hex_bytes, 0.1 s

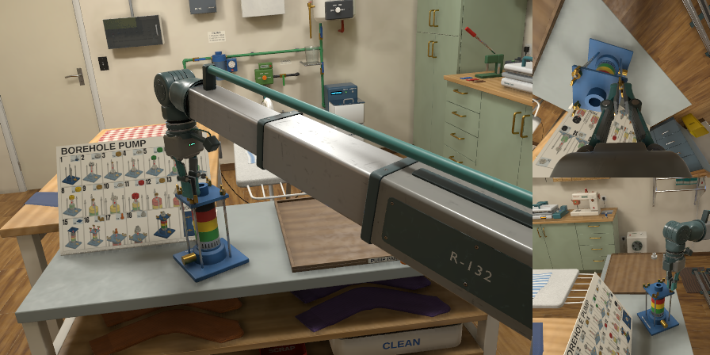R -198 366 949, 0 100 0, -64 0 -77, 7. Camera 581, -3 35 94, 100 8 0

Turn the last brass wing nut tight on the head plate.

7FF8007E67FA80474DACF
